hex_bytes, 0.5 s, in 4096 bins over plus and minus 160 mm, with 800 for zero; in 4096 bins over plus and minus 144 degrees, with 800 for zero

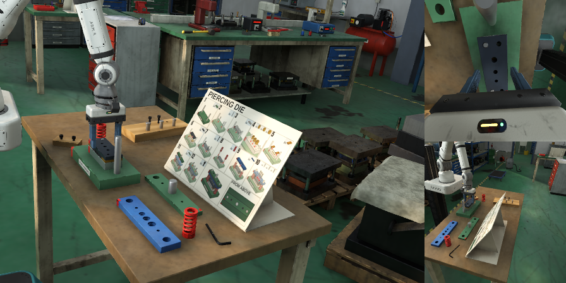R -272 560 1306, 0 100 0, -83 0 -55, 67. Base. Camera 652, 4 37 93, 99 -11 0

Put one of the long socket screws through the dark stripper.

54B491705800802886B58800800800
